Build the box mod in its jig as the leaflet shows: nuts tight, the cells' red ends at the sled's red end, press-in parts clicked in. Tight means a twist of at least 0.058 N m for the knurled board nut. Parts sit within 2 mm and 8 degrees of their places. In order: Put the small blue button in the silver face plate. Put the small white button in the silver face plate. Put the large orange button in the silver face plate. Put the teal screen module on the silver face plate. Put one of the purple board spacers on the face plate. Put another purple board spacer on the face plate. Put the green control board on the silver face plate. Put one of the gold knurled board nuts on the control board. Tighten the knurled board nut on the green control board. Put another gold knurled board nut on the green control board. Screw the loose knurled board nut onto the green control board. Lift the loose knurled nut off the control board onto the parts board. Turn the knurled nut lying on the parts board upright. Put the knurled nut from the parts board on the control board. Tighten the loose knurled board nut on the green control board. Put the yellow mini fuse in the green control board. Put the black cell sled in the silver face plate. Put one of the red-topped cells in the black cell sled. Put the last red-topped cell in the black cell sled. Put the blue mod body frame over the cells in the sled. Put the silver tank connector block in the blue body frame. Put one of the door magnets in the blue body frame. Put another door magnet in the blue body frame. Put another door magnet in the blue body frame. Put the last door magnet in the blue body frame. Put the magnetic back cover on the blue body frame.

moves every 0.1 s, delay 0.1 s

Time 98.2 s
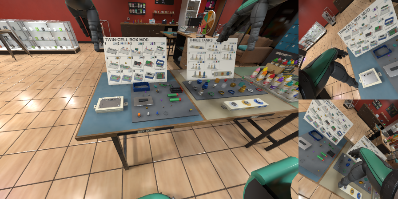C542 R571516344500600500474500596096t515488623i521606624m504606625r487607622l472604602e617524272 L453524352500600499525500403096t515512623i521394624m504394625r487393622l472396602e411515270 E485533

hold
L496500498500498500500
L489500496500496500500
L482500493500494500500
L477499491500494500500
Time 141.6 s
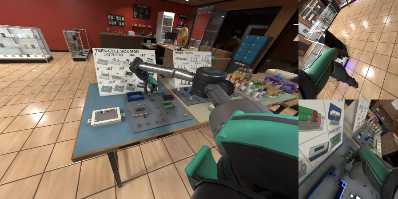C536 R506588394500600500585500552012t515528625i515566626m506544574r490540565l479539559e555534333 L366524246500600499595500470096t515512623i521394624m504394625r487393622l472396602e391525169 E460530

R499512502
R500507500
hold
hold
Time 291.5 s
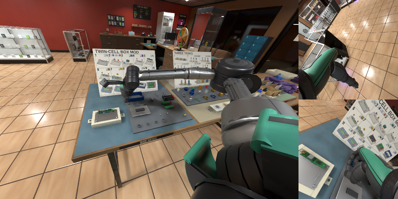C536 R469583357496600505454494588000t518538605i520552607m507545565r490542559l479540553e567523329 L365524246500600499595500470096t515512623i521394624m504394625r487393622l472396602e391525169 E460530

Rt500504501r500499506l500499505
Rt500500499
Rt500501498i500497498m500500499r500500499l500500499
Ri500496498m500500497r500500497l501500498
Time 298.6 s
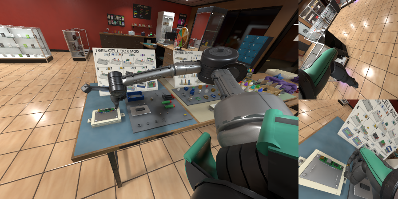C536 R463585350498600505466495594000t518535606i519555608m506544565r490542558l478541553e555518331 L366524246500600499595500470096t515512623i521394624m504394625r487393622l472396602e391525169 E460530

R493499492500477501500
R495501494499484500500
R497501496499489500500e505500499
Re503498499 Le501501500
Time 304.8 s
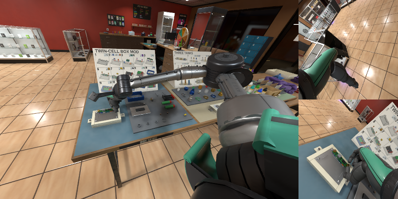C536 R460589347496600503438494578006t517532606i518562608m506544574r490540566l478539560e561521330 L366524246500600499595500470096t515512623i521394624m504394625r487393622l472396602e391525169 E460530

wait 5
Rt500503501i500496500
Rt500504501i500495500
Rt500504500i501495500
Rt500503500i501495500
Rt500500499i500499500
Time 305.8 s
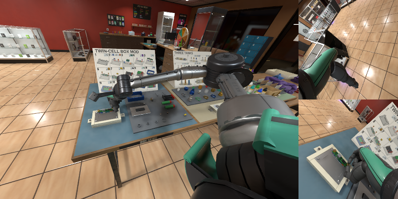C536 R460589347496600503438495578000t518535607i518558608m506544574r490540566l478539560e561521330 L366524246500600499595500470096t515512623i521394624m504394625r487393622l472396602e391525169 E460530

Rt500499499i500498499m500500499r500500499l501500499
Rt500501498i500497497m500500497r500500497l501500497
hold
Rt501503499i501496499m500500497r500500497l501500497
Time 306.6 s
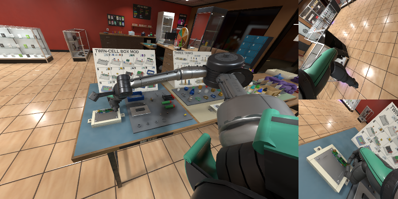C536 R460589347496600504438494578000t518536606i519555608m507544569r490540561l479539555e561521330 L366524246500600499595500470096t515512623i521394624m504394625r487393622l472396602e391525169 E460530

Ri500497498m500500497l500501499
Rr500501499l500501499
hold
hold
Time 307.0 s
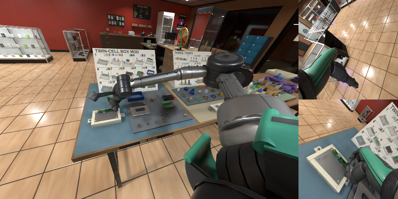C536 R460589347496600503438495578000t518536606i519555608m507544566r490541559l479540553e561521330 L365524246500600499595500470096t515512623i521394624m504394625r487393622l472396602e391525169 E460530

Rm500501500r500501499
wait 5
Ri500498499m500500501r500500501l500500501
Rt500499500i500503500m500500502r500500502
Rt500497500i501505500m500500503r500499503l500499502
Rt497498500i503504500m500500503l500499502
Rt494499500i506501500r500500502l501500502
Rt491501500i507497500m500500502r500500502l501500502
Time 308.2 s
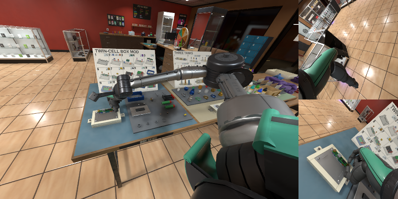C536 R460589347496600503438495578004t517534606i520560608m507545568r490541561l478540555e561521330 L365524246500600499595500470096t515512623i521394624m504394625r487393622l472396602e391525169 E460530

Rt493502500i506496500m500500502
Rt497503500i502495500
Rt502505499i498494498r500500501l500500501
Rt505506499i496493498m500500501
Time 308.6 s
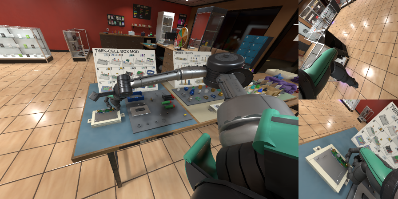C536 R460589348496600503438495578000t508536606i527556608m507544571r490541563l479540557e562521330 L366524246500600499595500470096t515512623i521394624m504394625r487393622l472396602e391525169 E460530

Rt505505499i496494498r500500501
hold
Rt504502499i497497498m500500501l500500501
Ri497497498
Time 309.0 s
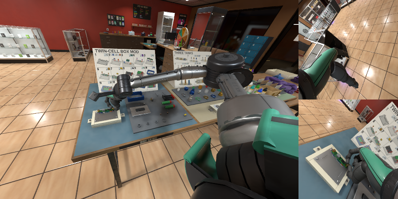C536 R460589347496600504438494578000t511540606i525553608m507544572r490541564l479540558e562521330 L366524246500600499595500470096t515512623i521394624m504394625r487393622l472396602e391525169 E460530

Rt506501499i497497498
Ri497497498r500500501
Rt506502498
Rt506503498i498496497
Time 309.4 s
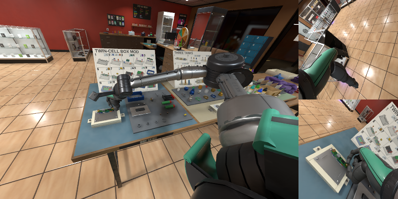C536 R460589347496600504438494578000t513538606i522555609m507544572r490541564l479540558e562521330 L366524246500600499595500470096t515512623i521394624m504394625r487393622l472396602e391525169 E460530

Rt506503498
Rt504498500i499500500
Rt502497500i499503500
Rt501497500i499505500
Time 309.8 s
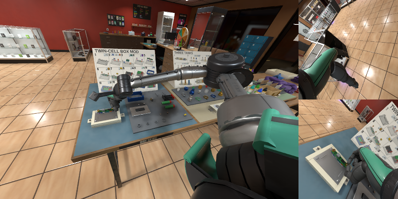C536 R460590350496600503438495579000t518536606i519556608m507544572r490541565l479540558e561523332 L365526249500600499595500470096t515512623i521394624m504394625r487393622l472396602e390527172 E460530

R499499499t499498500i501504500
Rt495499500i504501500
Rt492500500i508498500
Rt491501500i508497500
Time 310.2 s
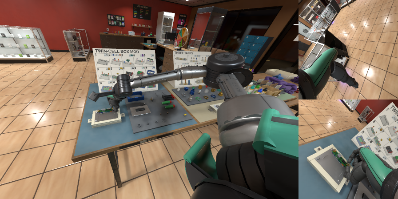C536 R460588347496600503438495578004t515534606i521560608m507544572r490541565l479540558e562521330 L366524246500600499595500470096t515512623i521394624m504394625r487393622l472396602e391525169 E460530

Rt495503500i505496499
Rt500504500i500495499
Rt504506499i496493498
Rt505506499i495492498
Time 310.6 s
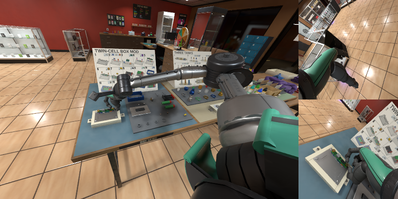C536 R460588348496600503438495578000t510537606i527555608m507544572r490541565l479540558e561521330 L365524246500600499595500470096t515512623i521394624m504394625r487393622l472396602e391525169 E460530

Rt504504499i497495498
Ri497496498
Rt504502498
Rt505502498i497497497
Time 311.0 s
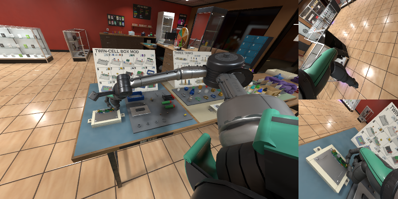C536 R460588347495600504438494578000t511539606i524554608m507544572r490541565l479540558e561521330 L366524246500600499595500470096t515512623i521394624m504394625r487393622l472396602e391525169 E460530

Rt506502498i497497498
Rt506503498i497497498
Rt506503498
hold
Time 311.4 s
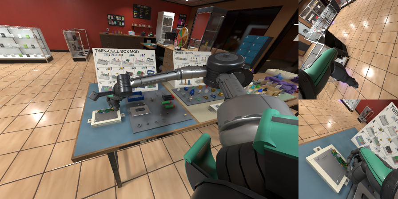C536 R460588347496600504438494578000t514537606i521555608m507544572r490541565l479540558e561521330 L366524246500600499595500470096t515512623i521394624m504394625r487393622l472396602e391525169 E460530

Rt505504498
Rt503498499i499502499
Rt502497499i498505500
Ri499505500
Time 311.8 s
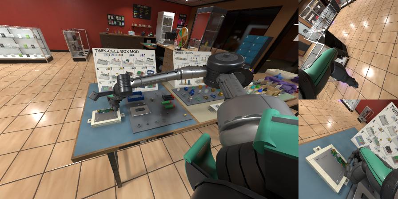C536 R460588347496600503438494578000t517536606i519556608m507544572r490541565l479540558e561521330 L366524246500600499595500470096t515512623i521394624m504394625r487393622l472396602e391525169 E460530

Rt497498500i503503500
Rt493500500i507499500
Rt490501501i508497500
Rt493502501i506496500
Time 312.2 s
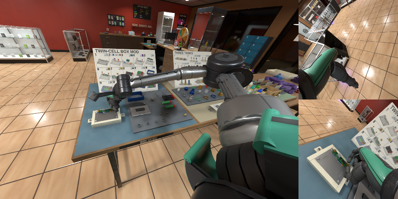C536 R460588347496600503438495578003t514534605i524559608m507544572r490541565l479540558e561521330 L366524246500600499595500470096t515512623i521394624m504394625r487393622l472396602e391525169 E460530

Rt497504500i501495499
Rt502506499i497493499
Rt505507498i495492498
Rt505504499
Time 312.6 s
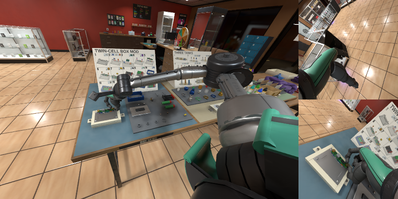C536 R460590349496600503438495578000t510539605i525553608m507544572r490541565l479540558e561523332 L365526249500600499595500470096t515512623i521394624m504394625r487393622l472396602e390527172 E460530

Ri497497498
Rt505502499
Rt505502498
Rt505502498i497497497
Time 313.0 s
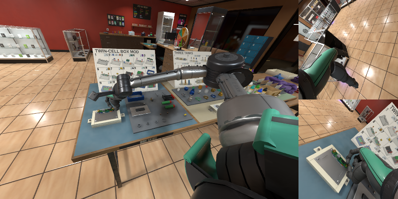C536 R460588347495600503438494578000t511538606i523554608m507544572r490541565l479540558e561521330 L366524246500600499595500470096t515512623i521394624m504394625r487393622l472396602e391525169 E460530

Rt506503498
Rt506503498i497496498
Rt506504498
hold
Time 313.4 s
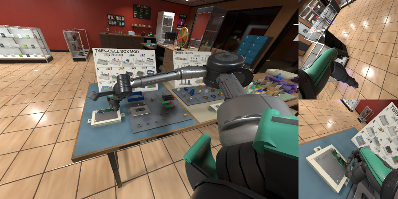C536 R460588347496600503438495578000t515537606i520555608m507544572r490541565l479540558e561521330 L366524246500600499595500470096t515512623i521394624m504394625r487393622l472396602e391525169 E460530

Rt502499500i499501500
Rt502498499i500504499
Rt502497500i500505500
Rt499497500i502503500
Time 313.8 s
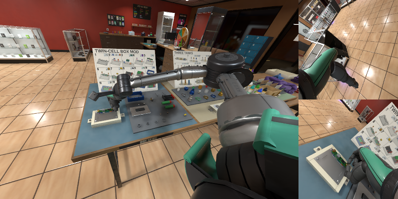C536 R460588347496600503438495578001t518535605i519558608m507544572r490541565l479540558e561521330 L365524246500600499595500470096t515512623i521394624m504394625r487393622l472396602e391525169 E460530

Rt494499500i505501500
Rt491501500i508498500
Rt491502500i507497500
Rt495503500i503496500
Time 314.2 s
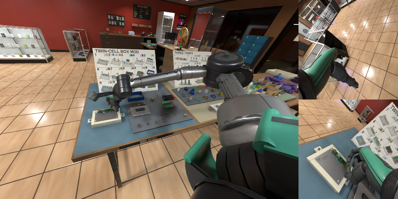C536 R460588347496600503438495578003t512534606i525559608m507544572r490541565l479540558e561521330 L366524246500600499595500470096t515512623i521394624m504394625r487393622l472396602e391525169 E460530

Rt501505500i499494499
Rt504506499i496492498
Rt506505499i496493498
hold
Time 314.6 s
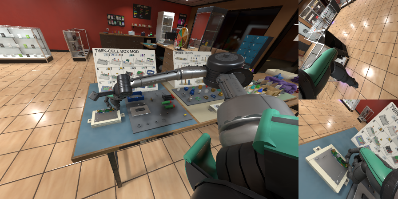C536 R460588347496600503438495578000t511539606i526554608m507544572r490541565l479540558e561521330 L365524246500600499595500470096t515512623i521394624m504394625r487393622l472396602e391525169 E460530

Ri497497498
Rt505502498
Rt505502498i496497498
Rt506502498
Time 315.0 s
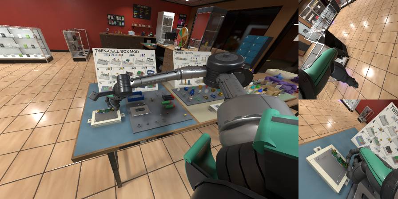C536 R460588347496600503438494578000t512538606i523554608m507544572r490541565l479540558e561521330 L365524246500600499595500470096t515512623i521394624m504394625r487393622l472396602e391525169 E460530

Rt506503498i497496498
Rt506504498i498496498
hold
Rt503499499i500501499
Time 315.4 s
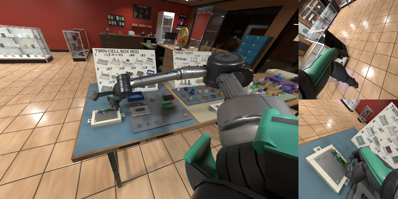C536 R460588347496600503438494578000t516536606i519555608m507544572r490541565l479540558e561521330 L366524246500600499595500470096t515512623i521394624m504394625r487393622l472396602e391525169 E460530

Rt503498499i500503500
Rt502497499i499505500
Rt500497500i500504500
Rt496499500i504502500
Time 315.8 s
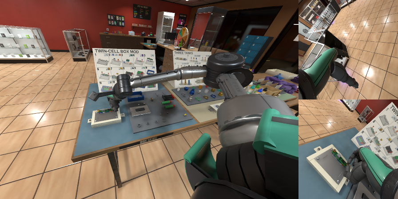C536 R460588347496600503438495578002t519535605i519558608m507544572r490541565l479540558e561521330 L365524246500600499595500470096t515512623i521394624m504394625r487393622l472396602e391525169 E460530

Rt492500500i507499500
Rt490502500i508497500
Rt493502500i505496499
Rt499504500i501495499
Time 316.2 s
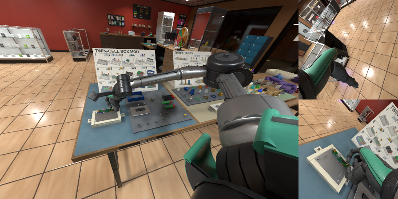C536 R460588347496600504438494578002t510534605i526558608m507544572r490541565l479540558e561521330 L366524246500600499595500470096t515512623i521394624m504394625r487393622l472396602e391525169 E460530

Rt504506499i497493498
Rt505507499i495492498
Rt504504500
Rt504503499i497496498
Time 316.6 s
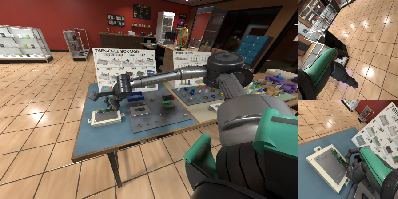C536 R460588347496600503438495578000t511538606i525554608m507544572r490541565l479540558e561521330 L365524246500600499595500470096t515512623i521394624m504394625r487393622l472396602e391525169 E460530

Rt505503498
Ri497496498
Rt506503498
Ri497496497
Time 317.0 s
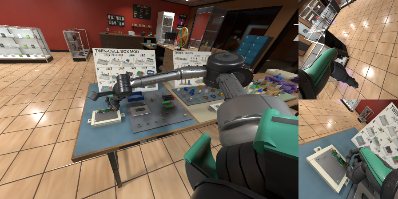C536 R460588347496600503438494578000t512537606i523554608m507544572r490541565l479540558e561521330 L366524246500600499595500470096t515512623i521394624m504394625r487393622l472396602e391525169 E460530

Rt506504497i497496497
hold
Rt504504497
Rt502499499i500501500
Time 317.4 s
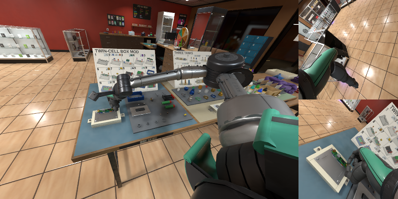C536 R460588347496600503438495578000t516536606i519555608m507544572r490541565l479540558e561521330 L366524246500600499595500470096t515512623i521394624m504394625r487393622l472396602e391525169 E460530

Rt502498499i499504500
Rt501497500i499505500
Rt498498500i502504500
Rt494499500i506500500
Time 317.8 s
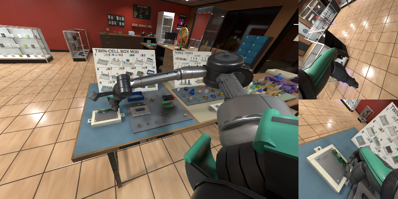C536 R460588347496600503438495578003t518534605i518559608m507544572r490541565l479540558e561521330 L365524246500600499595500470096t515512623i521394624m504394625r487393622l472396602e391525169 E460530

Rt491501500i509497500
Rt492502500
Rt496503500i502496499
Rt501505500i498494499
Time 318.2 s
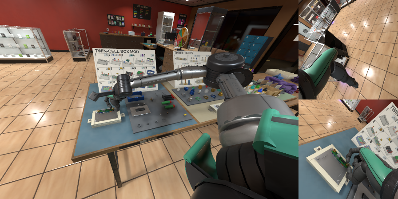C536 R460588347496600504438494578002t510534606i527558608m507544572r490541565l479540558e561521330 L366524246500600499595500470096t515512623i521394624m504394625r487393622l472396602e391525169 E460530

Rt505507499i496492498
Rt505505499
Ri497496498
Rt505503499
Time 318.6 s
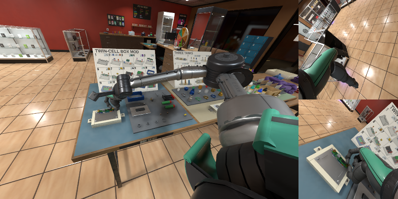C536 R460588347496600504438494578000t511538606i525553608m507544572r490541565l479540558e561521330 L365524246500600499595500470096t515512623i521394624m504394625r487393622l472396602e391525169 E460530

Rt505503498i497497497
Rt505503498i496497498
Rt505503497
Rt506503498i497496498
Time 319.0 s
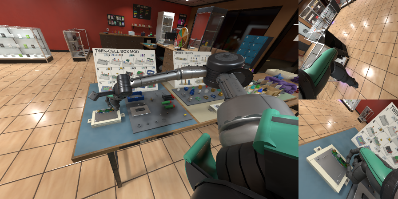C536 R460588347496600503438495578000t513537607i522555608m507544572r490541565l479540558e561521330 L365524246500600499595500470096t515512623i521394624m504394625r487393622l472396602e391525169 E460530

hold
hold
Rt502500499i499500500
Rt502498499i499503500
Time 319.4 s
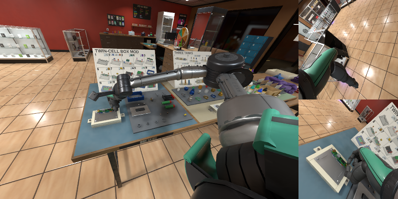C536 R460588347496600503438495578000t517536607i519555608m507544572r490541565l479540558e561521330 L366524246500600499595500470096t515512623i521394624m504394625r487393622l472396602e391525169 E460530

Rt502497499i499505500
Rt500498500i501504500
Rt495499500i504502500
Rt491501500i507498499
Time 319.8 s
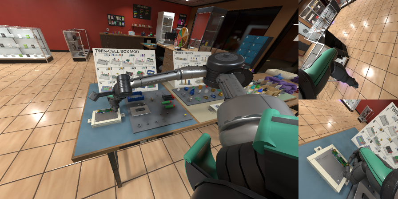C536 R460588347496600503438495578004t519534605i518559608m507544572r490541565l479540558e561521330 L365524246500600499595500470096t515512623i521394624m504394625r487393622l472396602e391525169 E460530

Rt491502500i508497499
Rt495502500i505496499
Rt500504500i500495500
Rt503506499i496493499
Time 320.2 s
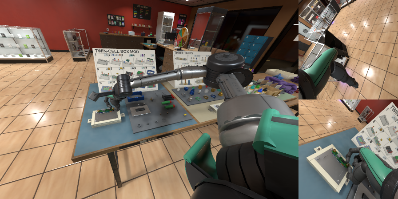C536 R460588347496600503438495578001t509535606i527557607m507544572r490541565l479540558e561521330 L365524246500600499595500470096t515512623i521394624m504394625r487393622l472396602e391525169 E460530

Rt505507499i496493499
Rt504504499i497496498
hold
Rt505503498i497497498
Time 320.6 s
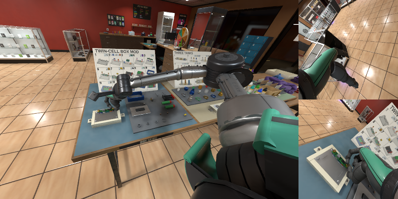C536 R460588347496600504438494578000t510538606i525554608m507544572r490541565l479540558e561521330 L366524246500600499595500470096t515512623i521394624m504394625r487393622l472396602e391525169 E460530

Rt506503498i497497498
hold
Rt506504497i497496497
Rt505504497
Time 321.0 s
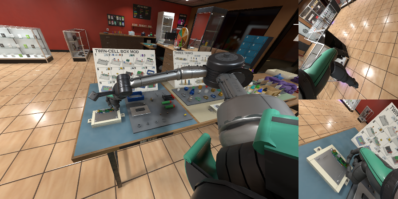C536 R460588347496600504438494578000t514536607i522555609m507544572r490541565l479540558e561521330 L366524246500600499595500470096t515512623i521394624m504394625r487393622l472396602e391525169 E460530

Rt505504497
Ri500496498
Rt502499500i499502500
Rt502498500i499505500
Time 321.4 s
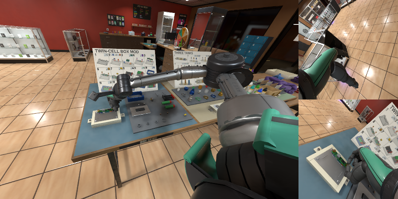C536 R460588347496600503438495578000t517536606i519555608m507544572r490541565l479540558e561521330 L366524246500600499595500470096t515512623i521394624m504394625r487393622l472396602e391525169 E460530

Rt500497500
Rt497498500i503503500
Rt492500500i506499500
Rt491501500i508497500
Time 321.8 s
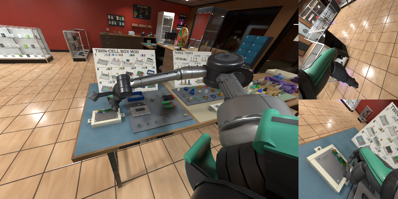C536 R460589347496600503438495578004t518534606i519560608m507544572r490541565l479540558e561521330 L365524246500600499595500470096t515512623i521394624m504394625r487393622l472396602e391525169 E460530

Rt493502500i506496500
Rt498503499i502495499
Rt502505499i497494498
Rt504507499i495492498
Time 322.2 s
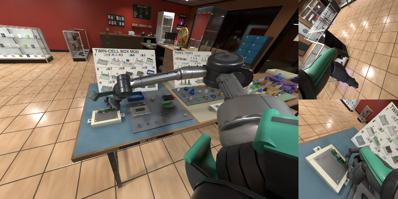C536 R460588348496600504438494578000t509536606i528557608m507544572r490541565l479540558e561521330 L366524246500600499595500470096t515512623i521394624m504394625r487393622l472396602e391525169 E460530

Rt505505500
Ri497496499
Rt505503499
Rt505502498i497497497
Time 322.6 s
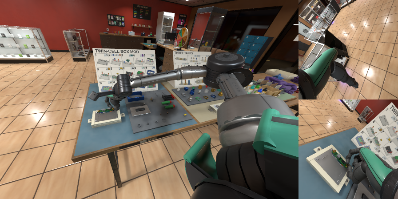C536 R460588347495600504438494578000t510539606i524554609m507544572r490541565l479540558e561521330 L366524246500600499595500470096t515512623i521394624m504394625r487393622l472396602e391525169 E460530

Rt506502497
Rt507502498i498497498
Rt507503498i498497498
hold
